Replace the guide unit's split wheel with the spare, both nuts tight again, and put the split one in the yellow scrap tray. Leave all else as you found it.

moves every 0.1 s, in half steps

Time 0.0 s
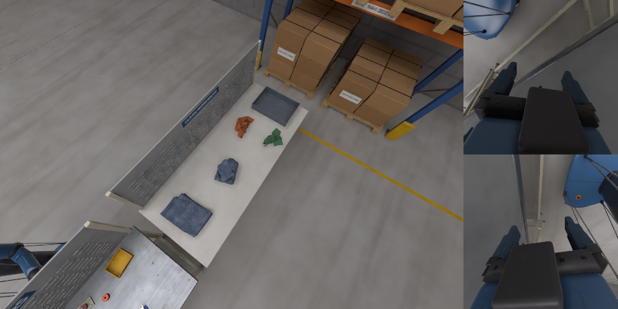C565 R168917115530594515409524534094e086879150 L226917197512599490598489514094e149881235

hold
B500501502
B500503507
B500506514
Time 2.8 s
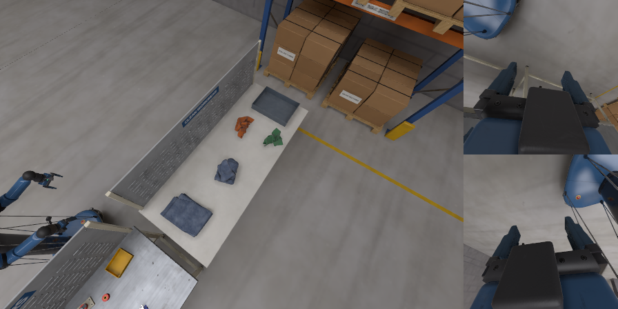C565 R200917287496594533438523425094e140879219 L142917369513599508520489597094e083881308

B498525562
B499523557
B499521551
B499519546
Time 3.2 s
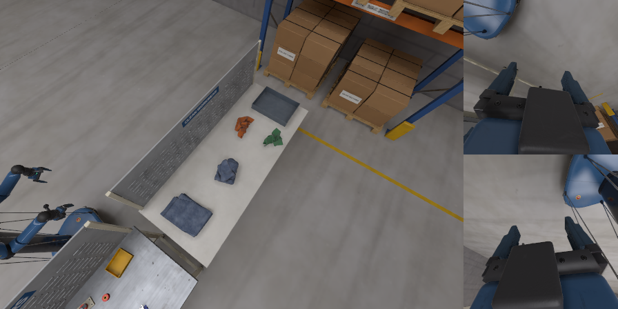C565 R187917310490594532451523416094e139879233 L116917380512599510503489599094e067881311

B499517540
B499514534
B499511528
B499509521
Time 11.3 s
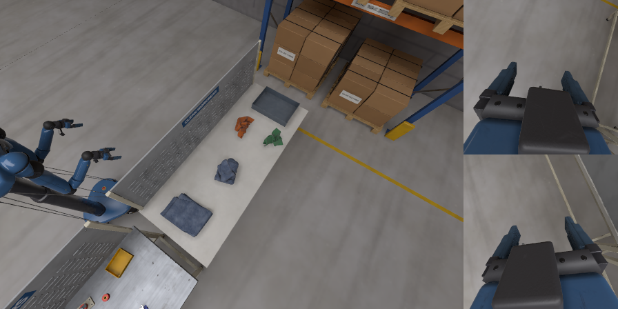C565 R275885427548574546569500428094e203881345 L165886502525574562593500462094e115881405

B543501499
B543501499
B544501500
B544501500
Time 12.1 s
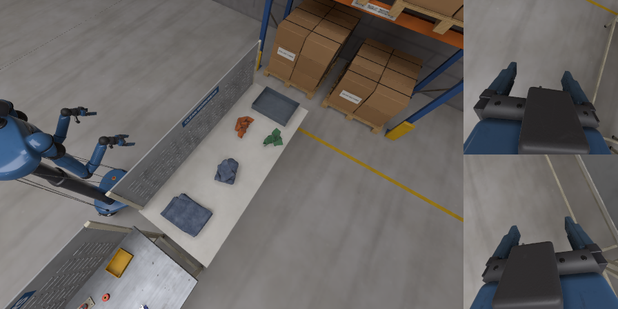C565 R297886460548574546569500427094e225881378 L186886535525574562592500462094e137881438

B544501500
B544501500
B544501500
B543501500
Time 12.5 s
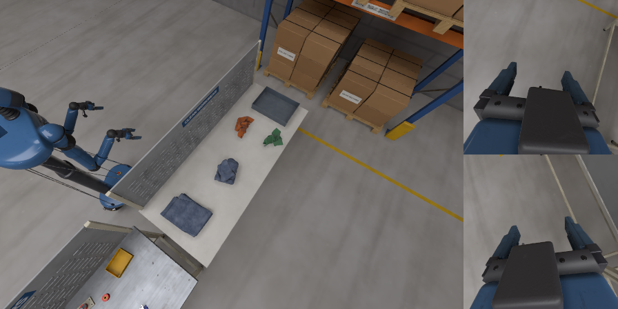C565 R308886476548574546569500427094e236881395 L197886551525574562592500462094e148881455

B543501499
B543501499
B542501500
B542501500
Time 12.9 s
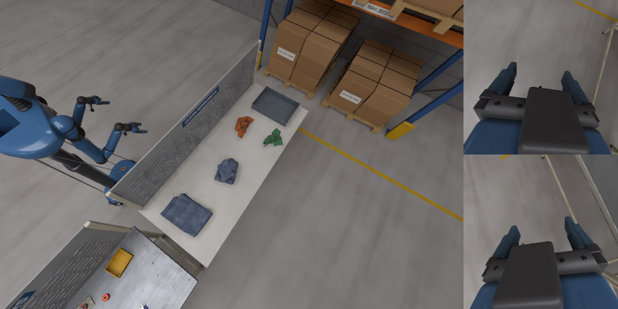C565 R318886492548574546569500427094e246881411 L208886568526574562592500462094e158881471

B541501500
B540501500
B540501500
B540501499
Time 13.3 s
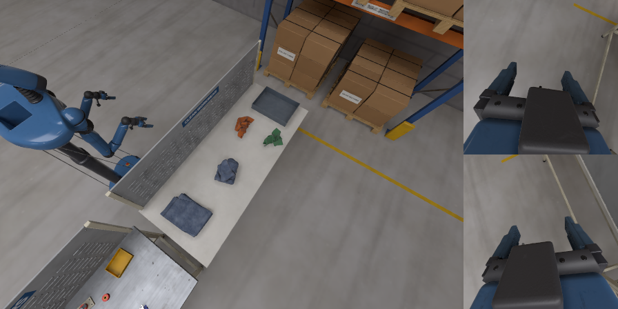C565 R328886507548574546569500427094e256881426 L218886583526574562592500462094e168881486

B539501499
B538501500
B537501500
B536501500
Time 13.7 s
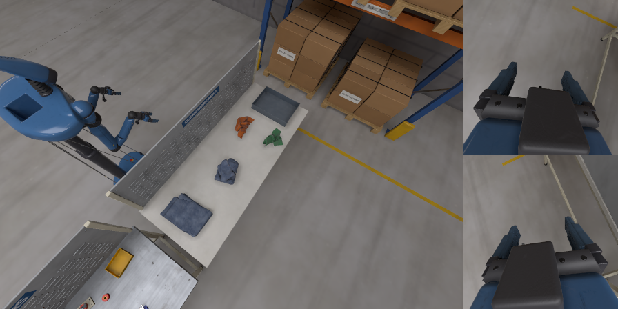C565 R338886522548574546569500427094e265881441 L228886597526574562592500462094e178881501

B535501500
B534501500
B534501499
B533501499
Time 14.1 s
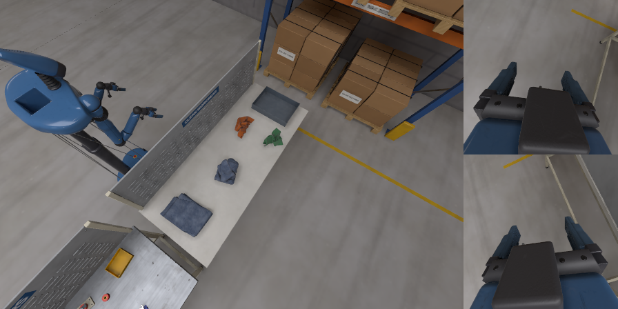C565 R346885534549574546568500427094e274881454 L236886610526574562592500461094e186881514

B531501500
B530501500
B529501500
B528501500
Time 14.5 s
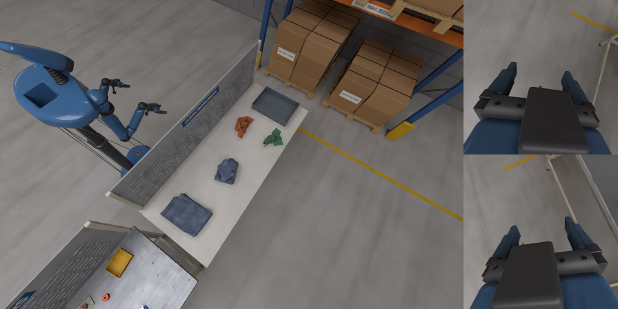C565 R354886546549574546568500427094e281881465 L244886622526574562592500461094e193881525

B526500500
B525500500
B524501500
B523501499
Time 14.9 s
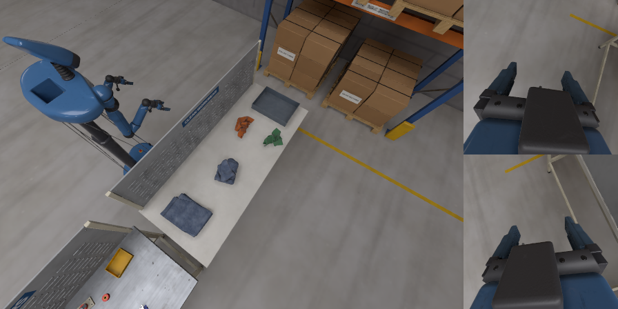C565 R360886555548574546568500427094e287881475 L250886631526574562592500461094e200881535

B522500499
B520500500
B519501500
B517501500
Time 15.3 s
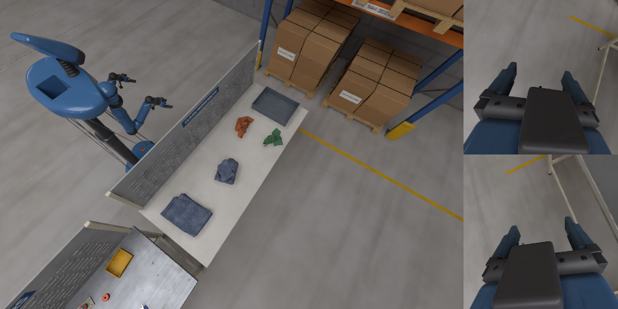C565 R365886563549574546568500427094e293881482 L255886639526574562592500461094e205881543

B516500500
B515500500
B513501500
B511501500
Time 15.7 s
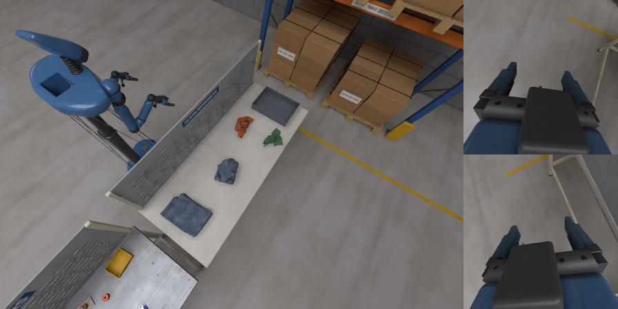C565 R369886569549574546568500427094e296881488 L259886645526574562592500461094e208881548

B510500500
B509500500
B507500500
B505500500
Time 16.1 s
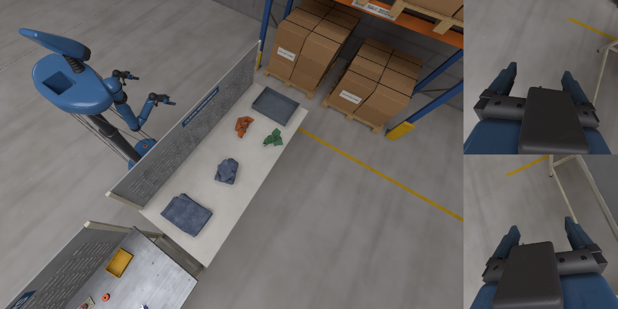C565 R371886572549574546568500427094e298881491 L261886648526574562592500461094e211881551

B504500500
hold
B501500500
B501500500
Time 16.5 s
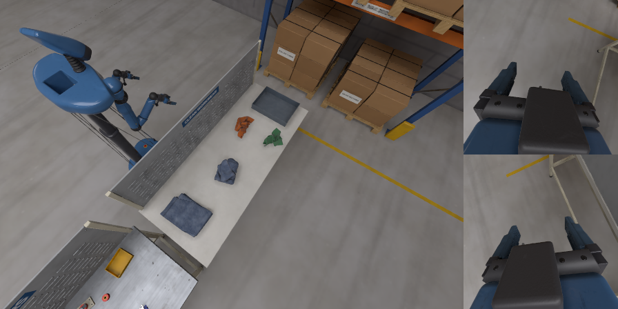C565 R372886573549574546568500427094e299881492 L262886649526574562592500461094e211881552

B502500500
B504500500
B506500500
B507500500
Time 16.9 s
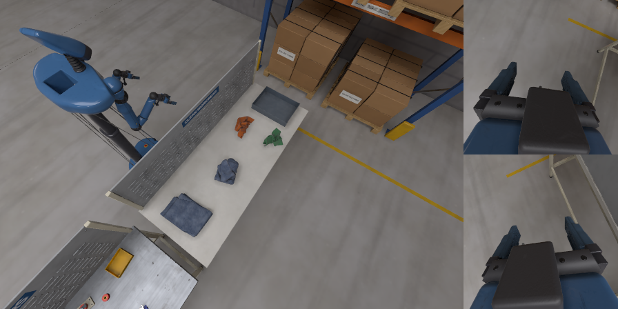C565 R372885574549574546568500427094e300881493 L262885650526574562592500461094e212881554

B508500500
R500500500 B510500500
B512501500
B513501500
